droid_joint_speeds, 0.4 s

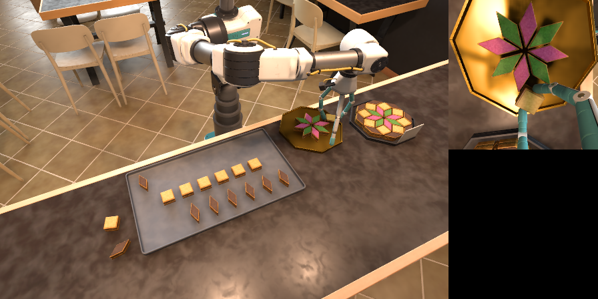R joints 115 -2 -99 78 -72 84 119, 478 199 33, 0 0 -100, -75 66 0, 113, tips 0 -138 177, 22 12 202, -23 12 202. Torso joints 242. Base. Camera 950 -452 721, -59 26 -77, 44 90 -4

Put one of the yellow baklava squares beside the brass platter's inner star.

[0.02, -0.01, -0.04, 0.00, 0.03, -0.04, -0.01, 0.37, 0.000, 0.000, 0.000, 0.000, 0.000, 0.000, 0.000, 0.000, 0.000, -0.001, 0.000, 0.000, 0.000]
